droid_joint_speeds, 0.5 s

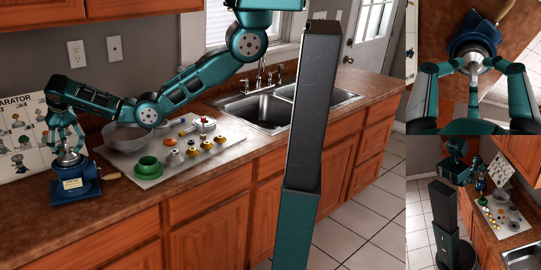R joints -19 48 65 -34 -90 -127, 648 132 172, 0 0 -100, -76 65 1, 39, tips 0 -28 152, 25 14 152, -24 14 152. Torso joints 804. Base. Camera -73 959 752, 26 -85 -46, -96 -29 1

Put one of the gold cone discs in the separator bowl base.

[0.15, -0.12, 0.75, -0.05, -0.54, -0.36, 0.54, 0.000, -0.028, 0.000, 0.024, 0.014, 0.000, -0.027, 0.015, 0.000, 0.000, 0.000, 0.000, 0.000]
